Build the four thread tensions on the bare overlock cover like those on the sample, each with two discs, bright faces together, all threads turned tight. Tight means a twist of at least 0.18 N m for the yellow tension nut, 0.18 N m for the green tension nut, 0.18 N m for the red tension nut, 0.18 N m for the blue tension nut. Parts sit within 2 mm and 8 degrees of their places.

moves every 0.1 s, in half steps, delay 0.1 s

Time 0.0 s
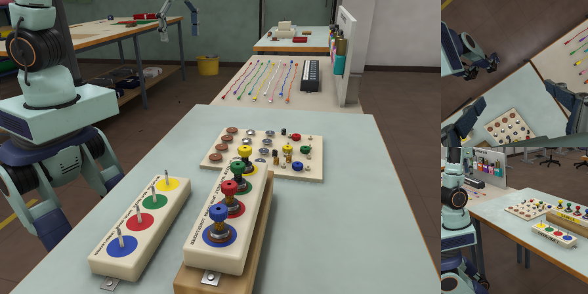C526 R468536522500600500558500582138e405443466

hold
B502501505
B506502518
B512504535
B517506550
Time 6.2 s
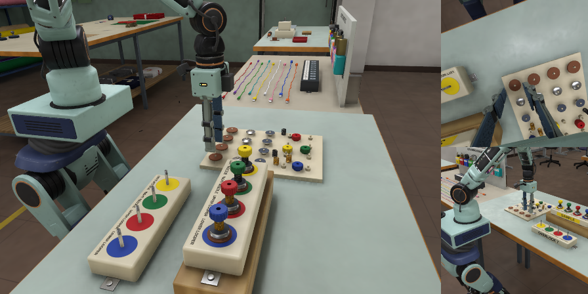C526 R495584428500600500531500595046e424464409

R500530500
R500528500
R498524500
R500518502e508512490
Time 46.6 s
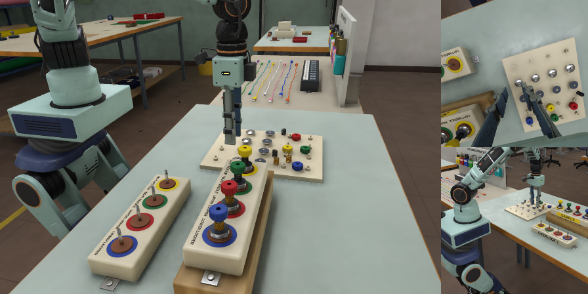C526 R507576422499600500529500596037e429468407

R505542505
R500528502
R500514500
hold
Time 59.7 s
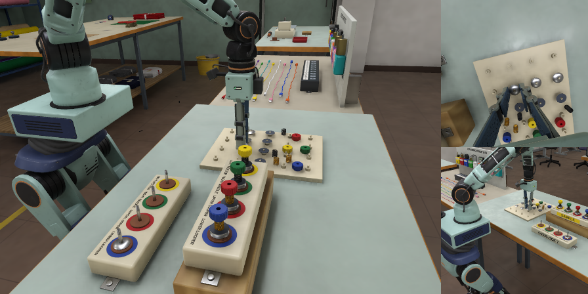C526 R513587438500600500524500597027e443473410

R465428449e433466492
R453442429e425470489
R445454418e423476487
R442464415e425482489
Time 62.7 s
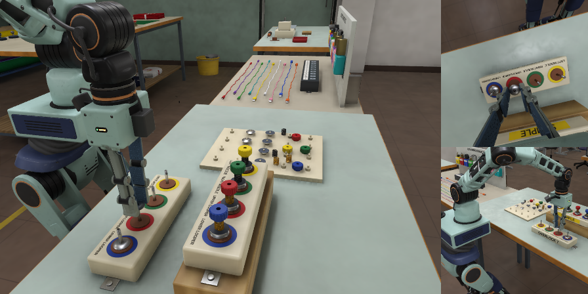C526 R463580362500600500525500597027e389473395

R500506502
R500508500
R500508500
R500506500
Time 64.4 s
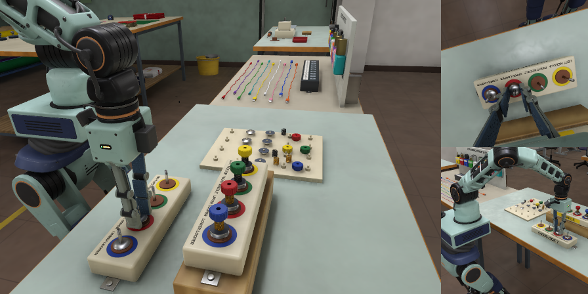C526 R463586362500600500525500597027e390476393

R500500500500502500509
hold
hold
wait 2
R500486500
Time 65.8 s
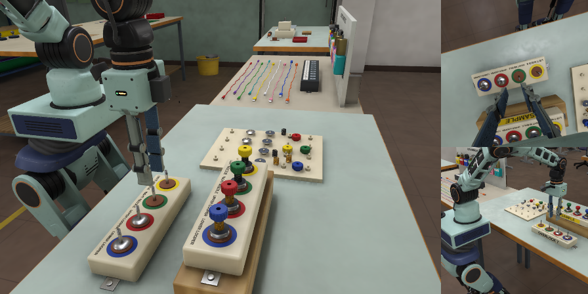C526 R469569372500600499525500597036e392466401

R555492592502498500500e540484517
R554496588e543488515
R557498589502498500500e547490514
R554502588502496500500e549494512
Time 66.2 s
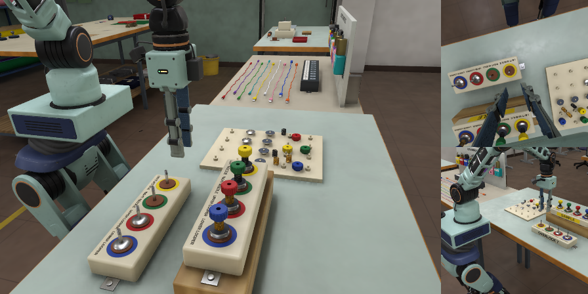C526 R482567394500600500523500597036e402462405

R554506588e553498511
R554508588e557500510
R557510589500498498500e561504511
R554514588
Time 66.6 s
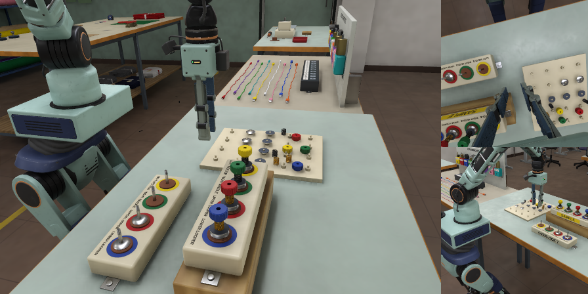C526 R494568414500600500522500598036e414461408

R554516588502498500500
R554520588502498500500
R552526584e570522514
R549532583500498498500e572528514
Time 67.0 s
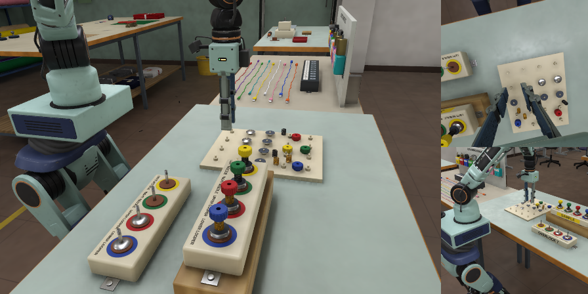C526 R506571433500600500520500598036e429463412

R548540577
R537546560502498500500
R526548542
R512540522
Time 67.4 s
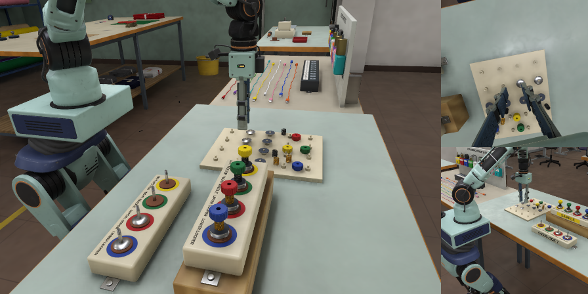C526 R516580449499600500519500598036e445470415

R505528507500498498500
R500514500
hold
hold
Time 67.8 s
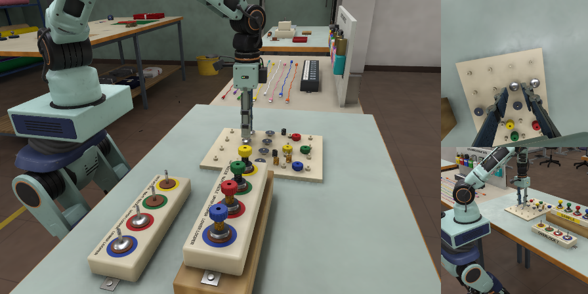C526 R517586452500600500518500598036e450473416

hold
R500508500
R502518498
R502524498
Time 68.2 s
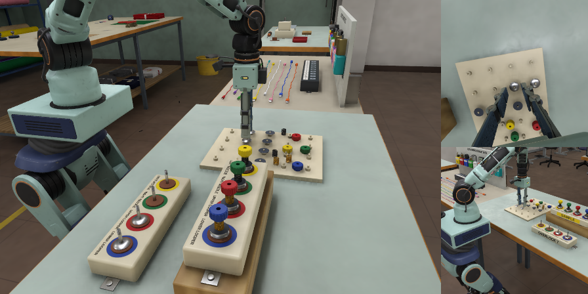C526 R517587452500600500518500598036e450473416

R500522500
R500516502
R500510500
hold
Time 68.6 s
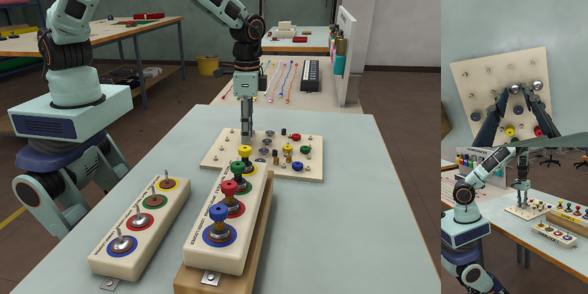C526 R517592452500600500518500598036e452475416

R500502500
R500500500500500500487
R500500500
hold
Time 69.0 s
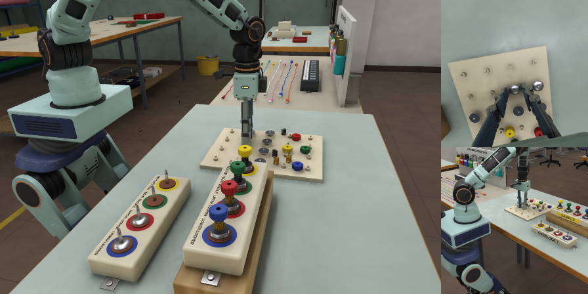C526 R517592452500600500518500598033e452475416

hold
hold
hold
R500486500e493498495
R498470498e485490495
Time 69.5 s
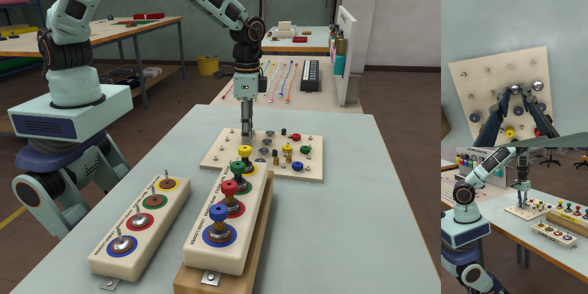C526 R517592452500600500518500598027e452475416

R489458484
R478456465500502500500
R462460446
R451466428500502500500e428472474
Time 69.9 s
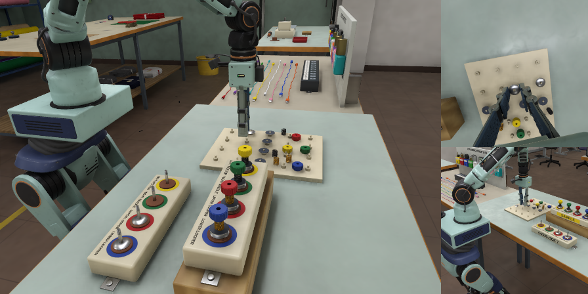C526 R514583447501600500519500598027e446471415

R445470418500502500500
R445476418500502502500
R443482419500504502500
R443484417e430488482
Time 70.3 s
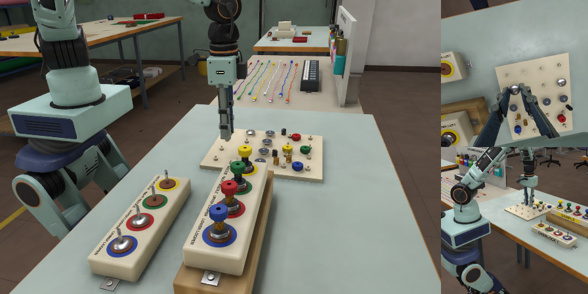C526 R502577429501600500520500598027e429465410

R443484417e432494482
R444486414500502502500e435494489
R443488417e438494493
R440490415498504500500e440498492
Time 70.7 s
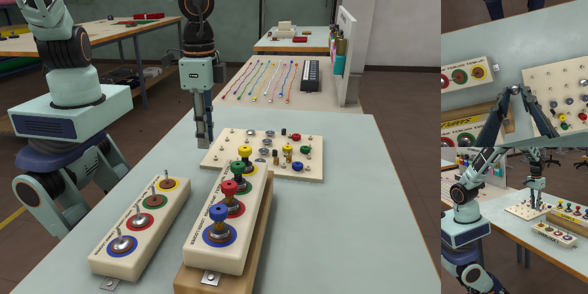C526 R489574410500600501522499598027e413462407

R442494415e444500492
R443496417e450504491
R443500417498502502500e452508490
R445504420498504502500
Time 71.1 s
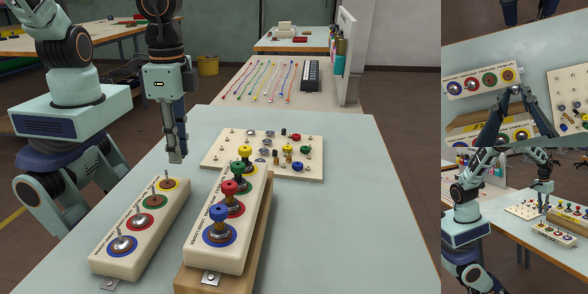C526 R478572394501600500523499597027e399462405

R453510429
R464518447500502500500
R481522471
R492522487
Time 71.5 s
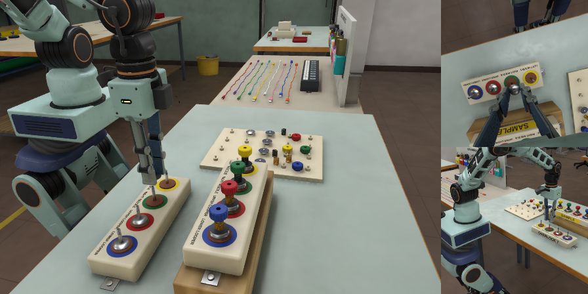C526 R467575378500600501526499597027e392465402

R498514498
hold
hold
hold
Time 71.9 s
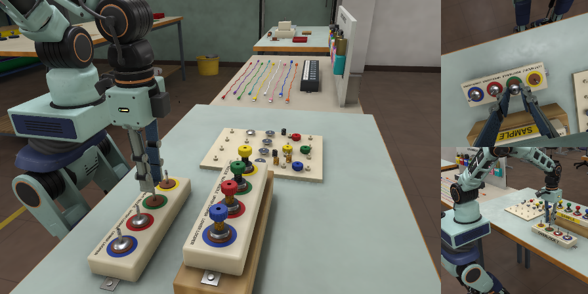C526 R466578377500600500526500597027e392466401

hold
R500504500
R502506500
R502506500
R500506498
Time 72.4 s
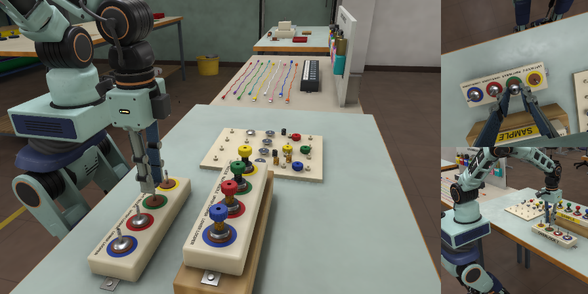C526 R467578377500600500526500597027e392467401

R498508500
R500508500
R500506500
R500506500e497506494
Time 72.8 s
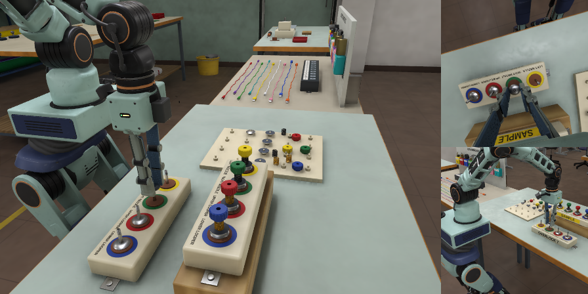C526 R467580377500600500526500597027e393467400

R500506500
R500506500
R500508500
R500508500
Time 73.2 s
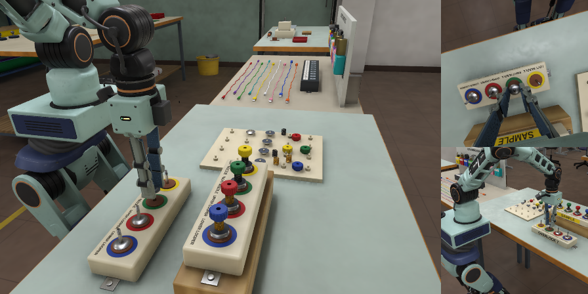C526 R467581377500600500526500597027e393468399

R500508500
R500510500
R500510500
R500510500
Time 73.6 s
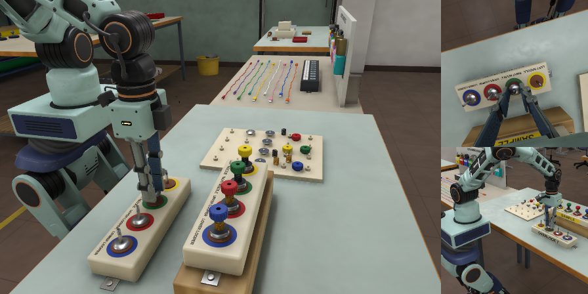C526 R467584377500600500526500597027e393469398

R500510500
R500510500
R500506500
R500504500
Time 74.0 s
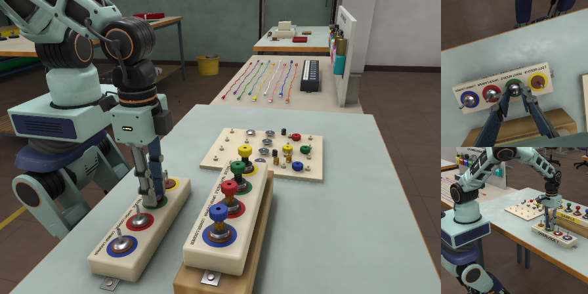C526 R467586377500600500526500597027e394470397

hold
hold
hold
R500500500500500500510
R500500500500500500509
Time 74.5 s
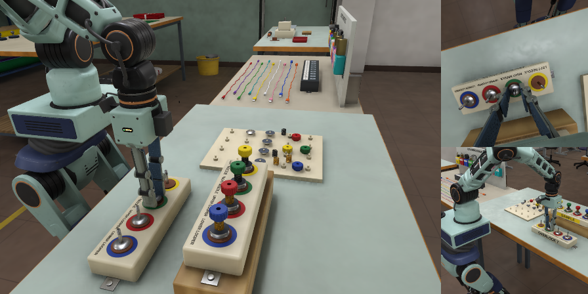C526 R467586377500600500526500597027e394470397

hold
hold
hold
hold
R500484500
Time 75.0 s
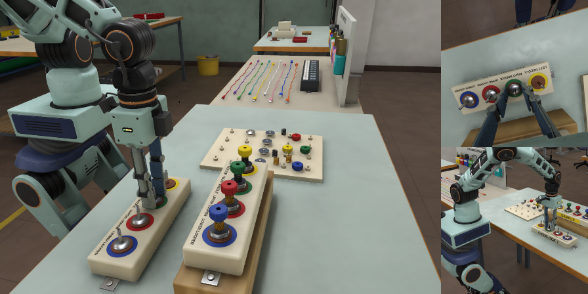C526 R467586377500600500526500597036e394470397

R500466502
R503450508e489482518
R509448517500498500500
R525460540
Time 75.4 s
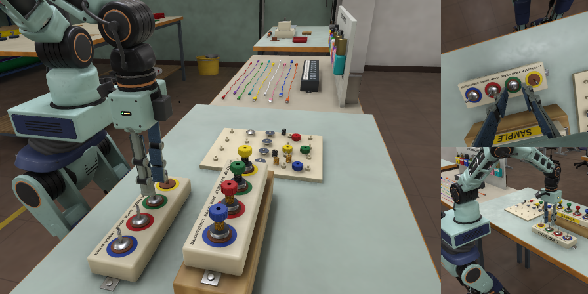C526 R467578378500600500525500597036e392467400

R542474566500498500500
R554486584500496500500e539484515
R557494591500496500500e546490510
R559498593500496500500
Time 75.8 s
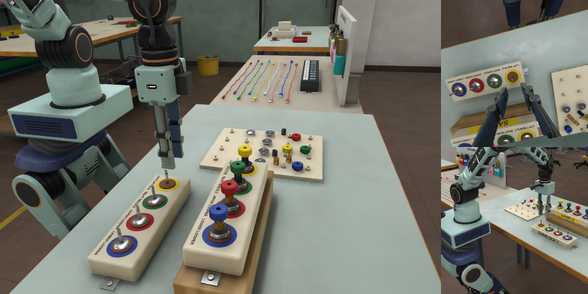C526 R477573394500600500523500597036e398462405

R559502591502496500500
R557504593502496500500
R555504592502496500500e561504510
R557506593502496500500e564508507
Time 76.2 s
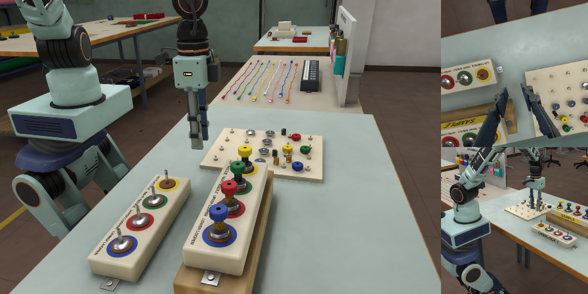C526 R489573414500600500520500598036e411460408

R557508591502496500500e567510512
R559510593500496500500e572512516
R557512593500496498500e572516518
R557514591502496498500
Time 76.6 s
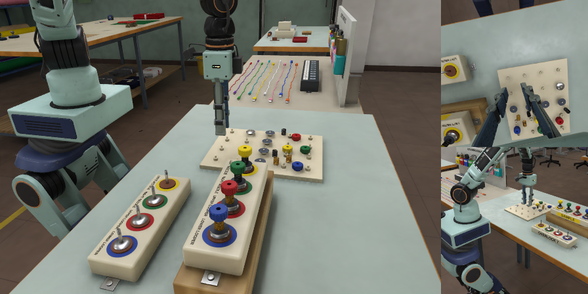C526 R500575432499600500517500598036e426463411

R557516591502496500500
R557520591502496500500
R554522588500496498500e572530530
R546526575500496498500
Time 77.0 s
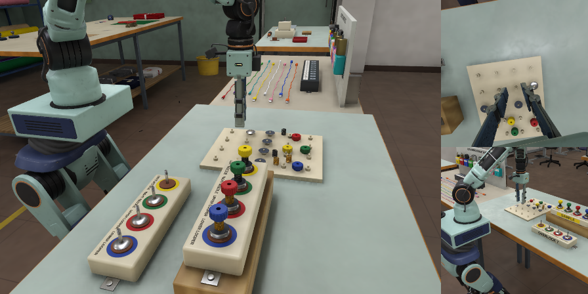C526 R514579455499600500514500599036e444467417

R537530558
R522528535
R509524515
R502514502
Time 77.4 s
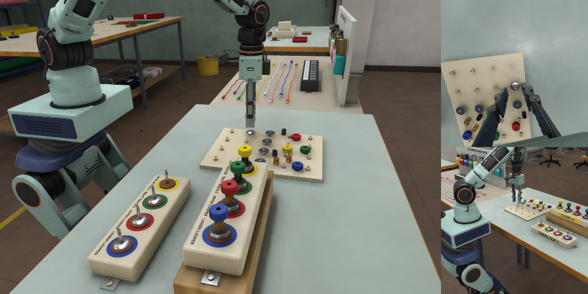C526 R521585466499600500513500599036e456474423

hold
R500500500
hold
R500502500
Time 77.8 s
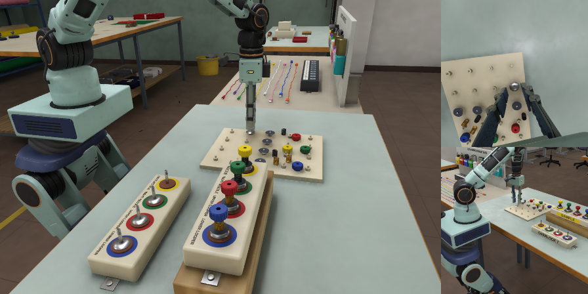C526 R521586466500600500513500599036e457475423

R500508500
R500518500
R500522500
R500522500
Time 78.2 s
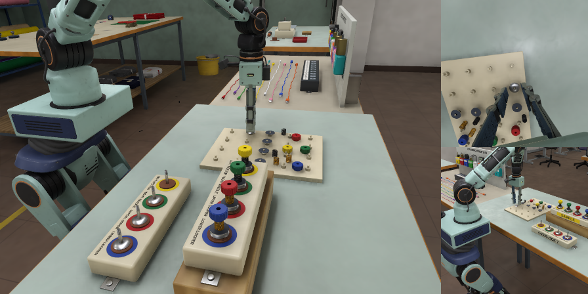C526 R521589466500600500513500599036e458475423

R500516500
R500510498
hold
hold
